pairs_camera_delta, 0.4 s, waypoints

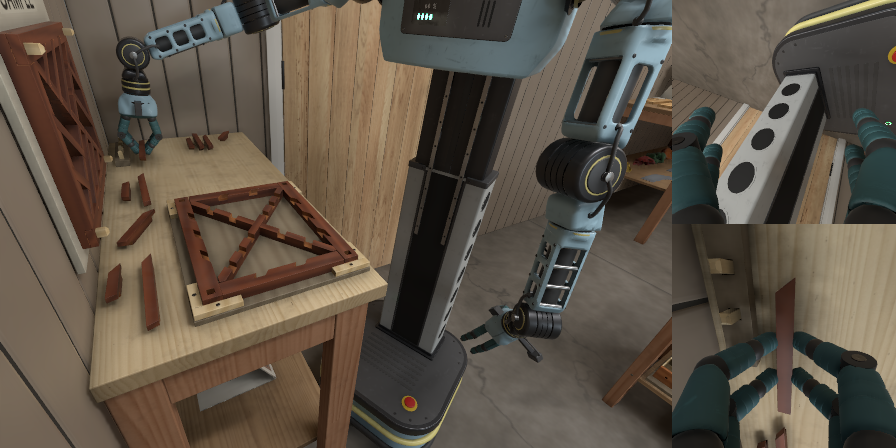R -508 -202 861, -19 87 46, 86 -8 50, 9, tips 19 -11 130, 19 13 131, -19 13 131, -19 -12 130. L 398 274 859, 1 37 93, -83 52 -21, 112, tips 19 66 131, 19 -66 131, -19 -66 131, -19 66 131. Base. Camera 1220, 6 -85 -52

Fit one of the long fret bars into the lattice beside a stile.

R: position x=+1 y=-9 z=-6 rotation rx=-0.1 ry=+0.1 rz=-0.1 grip=-9 thumb thumb_x=+0 thumb_y=+10 thumb_z=-5 index index_x=+0 index_y=-17 index_z=-8 middle middle_x=+0 middle_y=-17 middle_z=-8 ring ring_x=+0 ring_y=+14 ring_z=-6 | L: position x=+0 y=+0 z=+0 thumb thumb_x=+0 thumb_y=+0 thumb_z=+0 ring ring_x=+0 ring_y=+0 ring_z=+0 | base forward=+0 left=+0 turn_left=+0.0
